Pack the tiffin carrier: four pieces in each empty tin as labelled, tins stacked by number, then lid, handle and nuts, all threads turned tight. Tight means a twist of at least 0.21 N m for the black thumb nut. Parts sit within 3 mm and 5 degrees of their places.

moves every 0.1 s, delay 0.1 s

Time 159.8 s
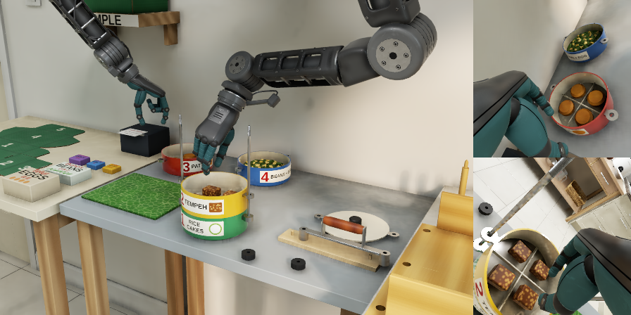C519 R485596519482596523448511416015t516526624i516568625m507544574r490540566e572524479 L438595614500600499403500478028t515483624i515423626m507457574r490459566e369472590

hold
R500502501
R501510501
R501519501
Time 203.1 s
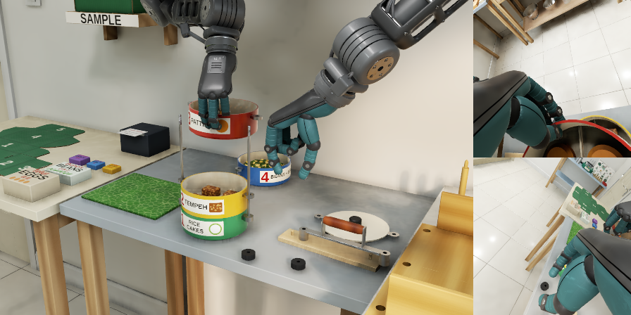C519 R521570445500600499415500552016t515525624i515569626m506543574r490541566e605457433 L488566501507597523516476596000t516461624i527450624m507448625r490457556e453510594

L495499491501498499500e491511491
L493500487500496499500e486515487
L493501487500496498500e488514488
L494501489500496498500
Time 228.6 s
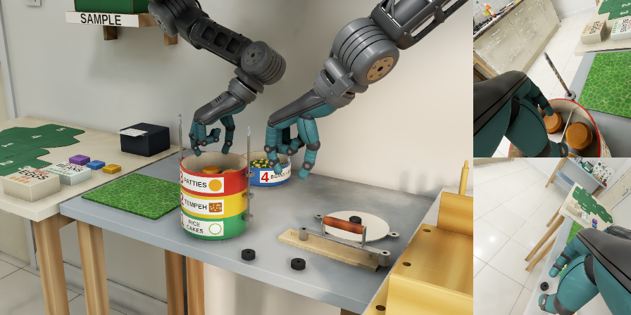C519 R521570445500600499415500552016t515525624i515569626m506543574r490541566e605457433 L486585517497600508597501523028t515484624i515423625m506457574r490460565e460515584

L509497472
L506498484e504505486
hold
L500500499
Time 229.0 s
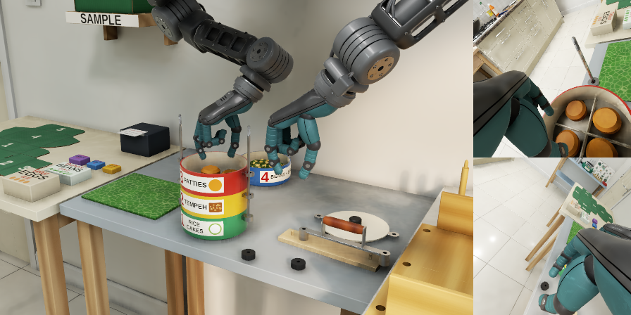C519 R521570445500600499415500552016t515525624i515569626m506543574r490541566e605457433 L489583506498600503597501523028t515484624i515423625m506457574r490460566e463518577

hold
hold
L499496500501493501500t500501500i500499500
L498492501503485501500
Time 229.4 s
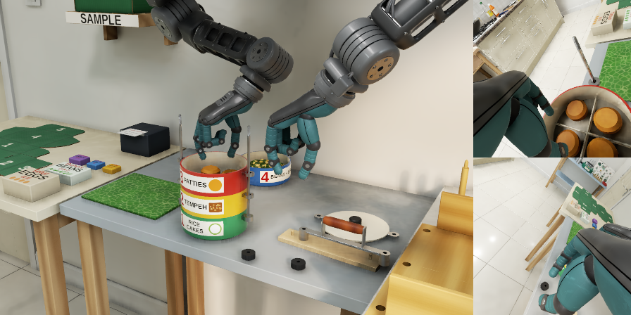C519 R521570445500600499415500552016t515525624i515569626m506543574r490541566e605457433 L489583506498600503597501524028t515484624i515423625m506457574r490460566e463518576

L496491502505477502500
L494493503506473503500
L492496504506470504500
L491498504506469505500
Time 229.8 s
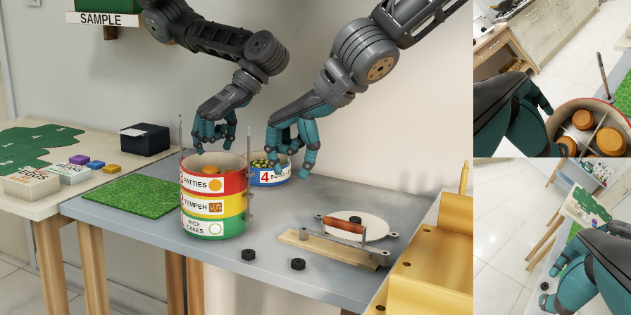C519 R521570445500600499415500552016t515525624i515569626m506543574r490541566e605457433 L487580507493599509583501555029t515484624i515422625m506457574r490460566e457520579

L491499504505468506500
L491500504505468506500
L490501505504468507500
L490501505503469507500
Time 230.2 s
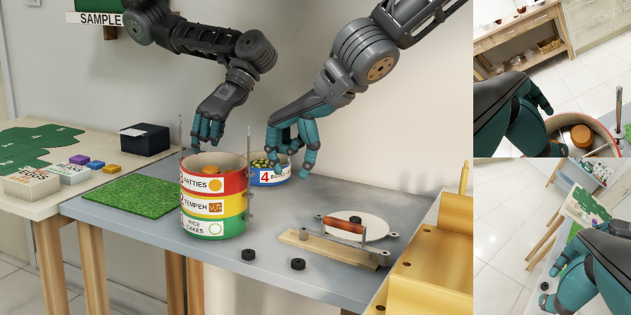C519 R521570445500600499415500552016t515525624i515569626m506543574r490541566e605457433 L482580509479597510550502587030t515484624i515422625m506457574r490460566e444521582

L490502506502469507500
L490503505501469507500
L491505505500469507500
L493507505500471507500
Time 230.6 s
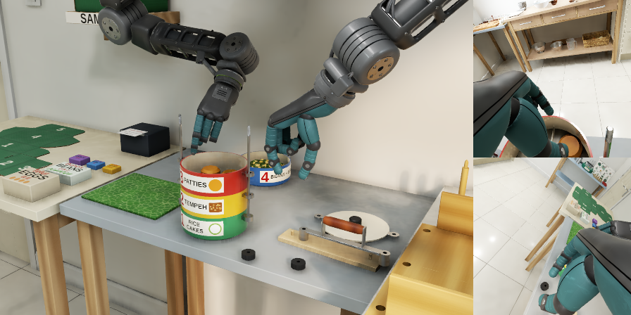C519 R521570445500600499415500552016t515525624i515569626m506543574r490541566e605457433 L478580511466594500507502600030t515484624i515422625m506457574r490460566e428521584

L495508504500478505500
L497508502500484503500
L499506500499492502500
hold
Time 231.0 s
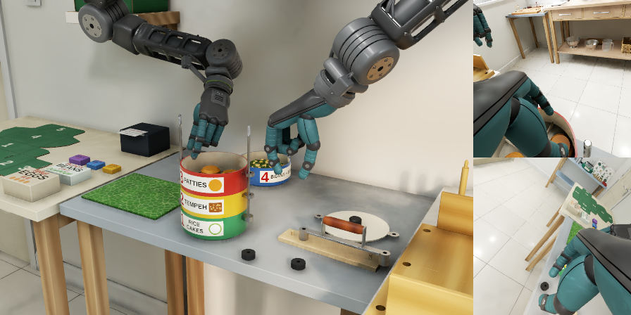C519 R521570445500600499415500552016t515525624i515569626m506543574r490541566e605457433 L476584512461591488476502597030t515484624i515422625m506457574r490460566e416520583

L501500500500500500500
hold
hold
L500510500
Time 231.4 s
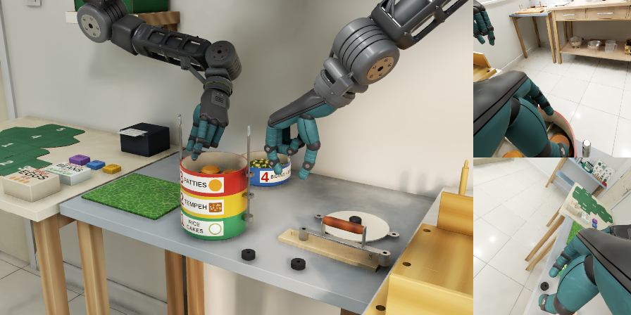C519 R521570445500600499415500552016t515525624i515569626m506543574r490541566e605457433 L476584512461591488476502597030t515484624i515422625m506457574r490460566e416520583

L500520500
L500527500
L500529500
L500525500
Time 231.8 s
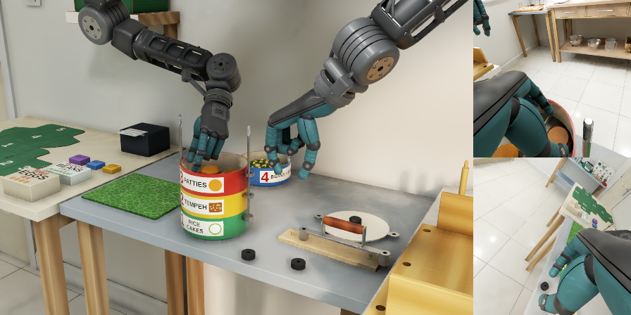C519 R521570445500600499415500552016t515525624i515569626m506543574r490541566e605457433 L476592512461591488476502597030t515484624i515422625m506457574r490460566e417521582

L500519500
L500510500
hold
L500500500
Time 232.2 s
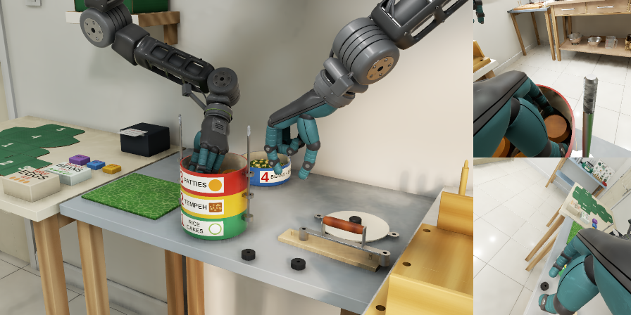C519 R521570445500600499415500552016t515525624i515569626m506543574r490541566e605457433 L476599512461591488476502597030t515484624i515422625m506457574r490460566e418523579

hold
Lt500495500i500505500
hold
Lt500495500i500505500
Lt500499500i501503500
L500499500t500497499i501505499m500500498r500500498
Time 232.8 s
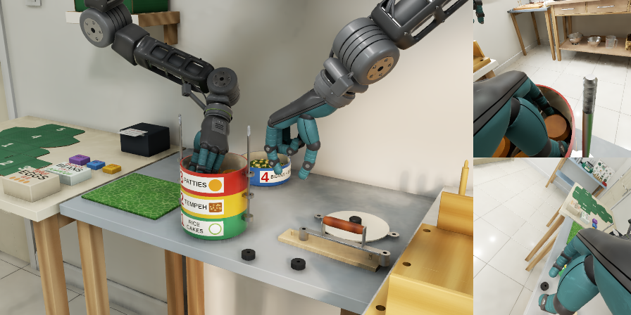C519 R521570445500600499415500552016t515525624i515569626m506543574r490541566e605457433 L476599512461591488476502597025t515481624i515425626m506457574r490460566e418523579

L500492500m500500497r500500497
L500484500t500495499i500505499m500500497r500500497
L500476500m500500497r500500497
L500473500r500499498
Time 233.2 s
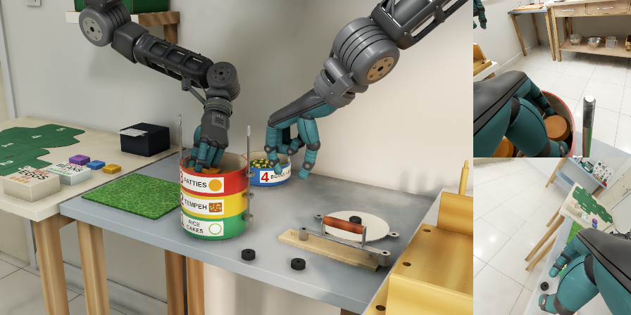C519 R521570445500600499415500552016t515525624i515569626m506543574r490541566e605457433 L476594512461591488476502597025t515482624i515427625m506457571r490460563e418522580

L500475500m500500498r500499498
L500482500
L500490500
hold
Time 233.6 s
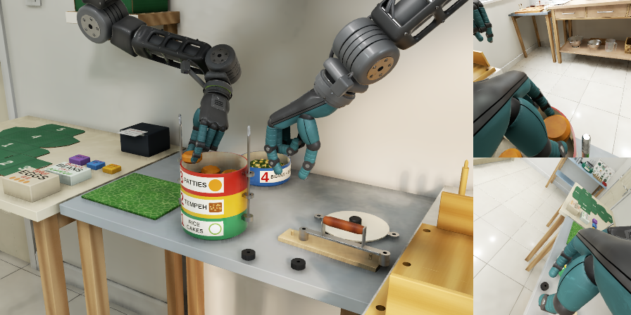C519 R521570445500600499415500552016t515525624i515569626m506543574r490541566e605457433 L476585512461591488476502597024t515481624i515427625m507456568r490459561e416520583

hold
hold
L503508499
L506517498
L505524498
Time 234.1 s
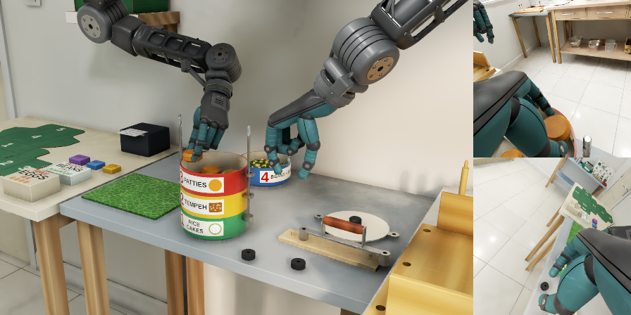C519 R521570445500600499415500552016t515525624i515569626m506543574r490541566e605457433 L476586512461591488476502597024t515481624i515427625m507457568r490459561e416520583

L502527499
L499525500
L500518500
L500509500
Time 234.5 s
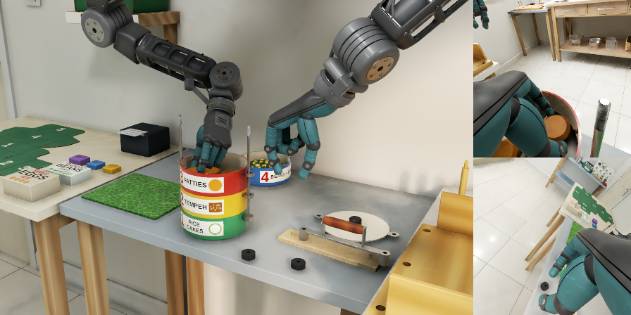C519 R521570445500600499415500552016t515525624i515569626m506543574r490541566e605457433 L477596511461591488476502597024t515481624i515427625m507457568r490459561e419523579

L500503501
hold
hold
Lt501496500i500503500
Lt500499500i500501500
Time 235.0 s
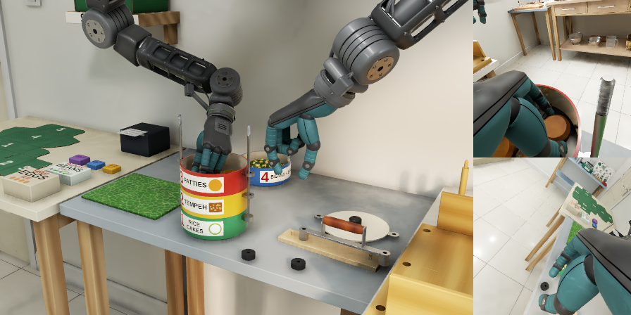C519 R521570445500600499415500552016t515525624i515569626m506543574r490541566e605457433 L477599511461591488476502597024t515481624i515427625m507457568r490459561e420523579

Lt500501500i500499500
Lt500502500i500498500
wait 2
L500499500t500501500
L500498500
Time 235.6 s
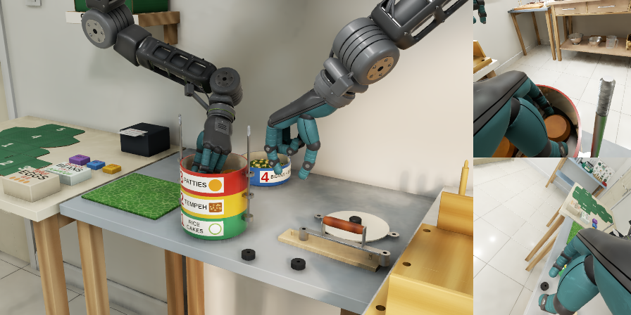C519 R521570445500600499415500552016t515525624i515569626m506543574r490541566e605457433 L477599511461591488476502597027t515483624i515425625m507457568r490459561e420523579

L500495500i500499500m500500502r500500501
L500484500m500500504r500501503
L502473501i500499500m500500504r500501504
L512466508m500500503
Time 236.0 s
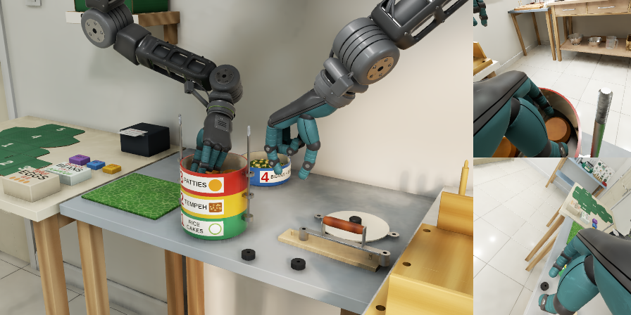C519 R521570445500600499415500552016t515525624i515569626m506543574r490541566e605457433 L477596511461591488476502597028t515483624i515424625m507457570r490459562e419523580

L525466517m500500502r500500502
L538476524
L545488527r500500501
L539499522
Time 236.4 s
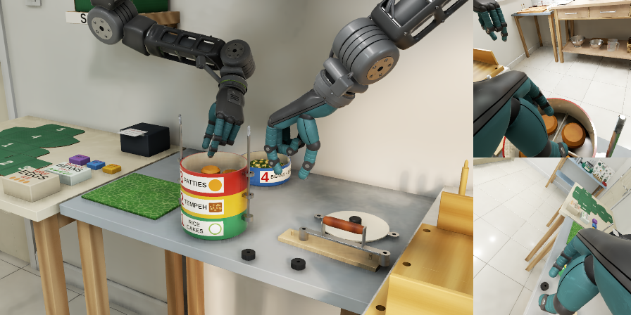C519 R521570445500600499415500552016t515525624i515569626m506543574r490541566e605457433 L489583519461591488476502597028t515483624i515423625m507457574r490460565e427521584

L528504515
L513505507
L505502503
hold
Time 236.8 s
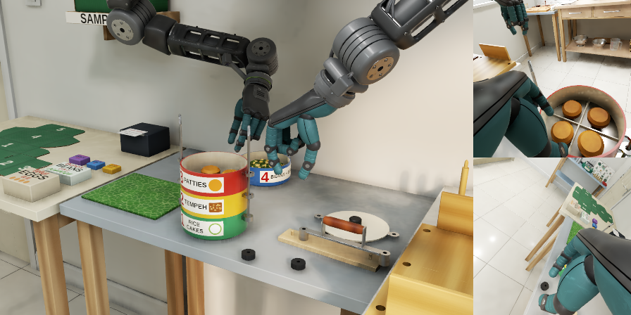C519 R521570445500600499415500552016t515525624i515569626m506543574r490541566e605457433 L499584524461591488476502597028t515483624i515423625m507457574r490460566e434521584

hold
L495500497501501495500t500501500i500499500
L490499494502503489500
L486500490504506482500
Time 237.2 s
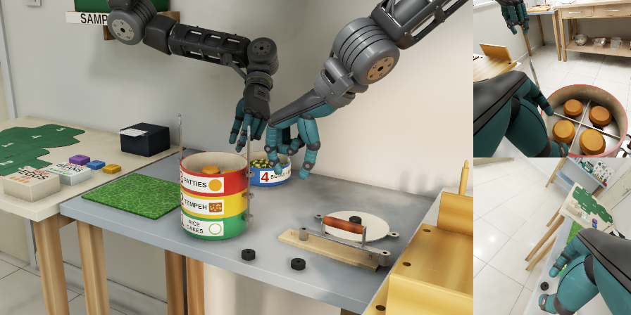C519 R521570445500600499415500552016t515525624i515569626m506543574r490541566e605457433 L499584524463592489477502597028t515483624i515423625m507457574r490460566e433521584

L488500488505508476500
L492498486504508474500
L496497487503507475500
L499499491502506480500
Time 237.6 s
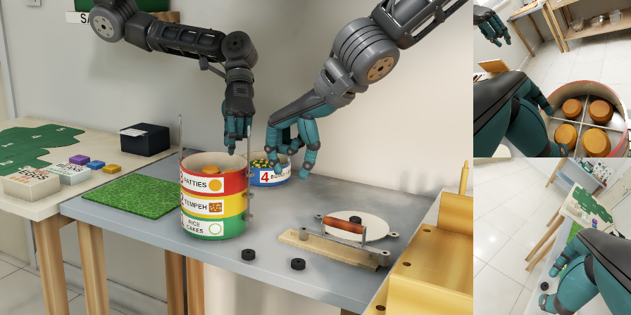C519 R521570445500600499415500552016t515525624i515569626m506543574r490541566e605457433 L495583520492600497487502599029t515484624i515423625m507457574r490460566e421519586

L500502494501505486500
L501502498501502492500
hold
L500500500500500500500
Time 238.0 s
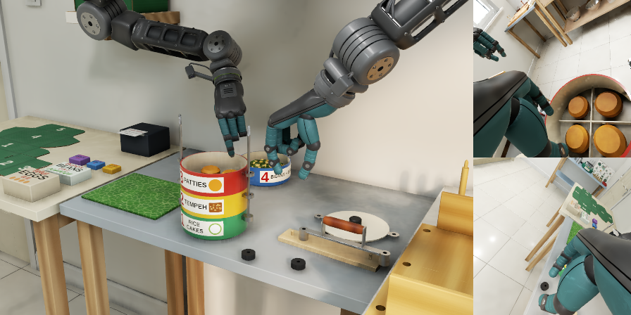C519 R521570445500600499415500552016t515525624i515569626m506543574r490541566e605457433 L496583517514599499494502600029t515484624i515423625m507457574r490460566e415518585

hold
L500502500
L500510500
L500519500
